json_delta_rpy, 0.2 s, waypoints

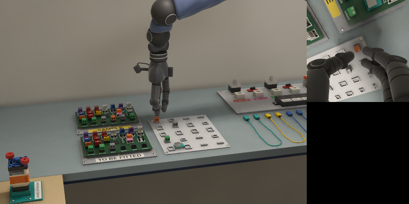R 852 -178 57, 0 0 -100, 30 -95 0, 15, tips 0 -19 176, 15 18 178, -15 18 178. Base. Camera 6 1234 774, 48 -78 -39, -85 -52 -1

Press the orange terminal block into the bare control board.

{"arm": {"position": {"x": -0.3, "y": -1.0, "z": -1.1}, "rotation": {"roll": 0.0, "pitch": -0.2, "yaw": -0.2}, "thumb": {"thumb_x": 0.0, "thumb_y": 0.4, "thumb_z": 0.0}, "index": {"index_x": 0.0, "index_y": 0.7, "index_z": 0.0}, "middle": {"middle_x": 0.0, "middle_y": 0.1, "middle_z": -0.1}}}
